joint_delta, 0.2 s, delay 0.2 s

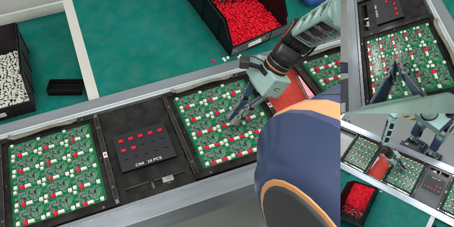R joints -1 41 2 99 36 53 50, 499 159 66, -15 48 -86, 96 30 0, 8. Torso joints 276. Base. Camera -141 300 898, 62 4 -78, -1 -100 -6

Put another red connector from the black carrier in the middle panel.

R501507500497501498497498
